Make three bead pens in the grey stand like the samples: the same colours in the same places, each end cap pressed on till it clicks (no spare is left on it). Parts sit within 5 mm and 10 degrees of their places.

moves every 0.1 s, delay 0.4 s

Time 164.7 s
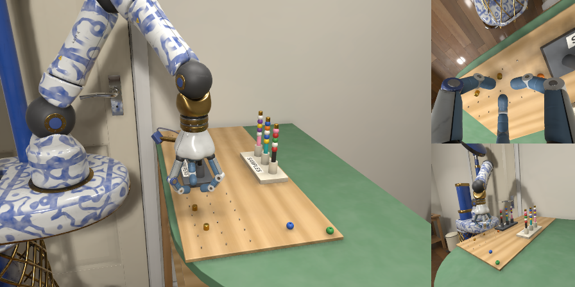C522 R489602421499600500578500562028t500478633i519511632m481510632e441495469

hold
R500501500t500504500i498499500m502499500
R500508500t500506500i496498500m504498500
R500516500m504498500
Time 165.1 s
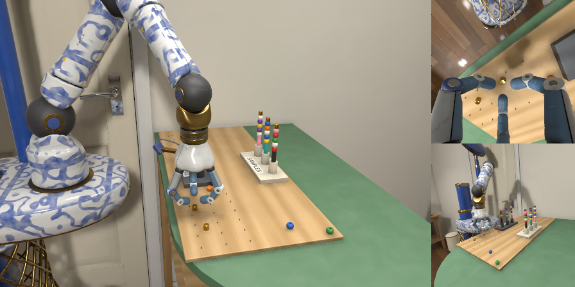C522 R489605420500600500580500560028t500478633i519511632m481510632e443496469

R501516500t500504500i496498500m504498500
R500511500t500503500i496498500m504498500
R500505500t500504500i496498500m504498500
Rt500504500i496498500m504498500
Rt500504500i496498500m504498500
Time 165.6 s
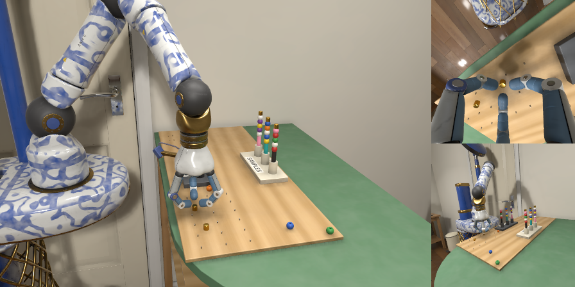C522 R489609420500600500580500560019t500483633i516509632m485509633e446498468

R500499500t500504500i496498500m504498500
R500493501t500501499i499499499m502499499
R500485502500499500500t500502497i496497496m505497496
R499473506500495500500e481489505
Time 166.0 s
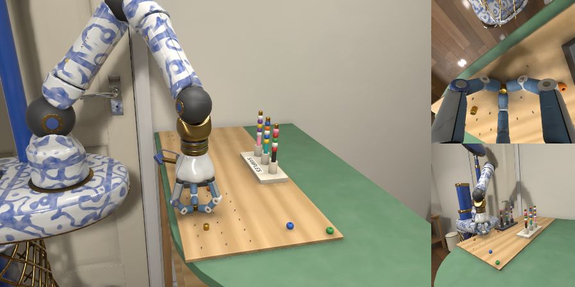C522 R489611420500600500580500560011t500487633i512507632m488507633e446498468

R498463511500492500500i496498497e472485506
R498456520500490500500m503498498
R498455528500489501500t500502499
R497457535500488501500
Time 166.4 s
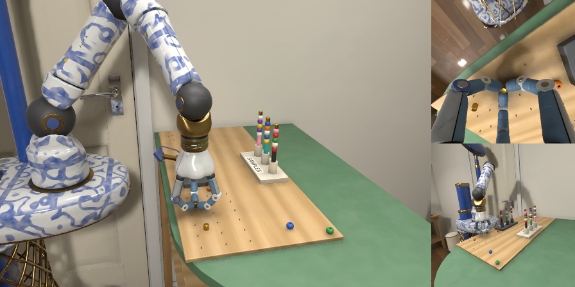C522 R489607421500600500579500561008t500488632i511506632m490506632e442495469

R497460540500488501500
R497464543500488500500e461487487
R497467546500488500500
R496471549500488501500
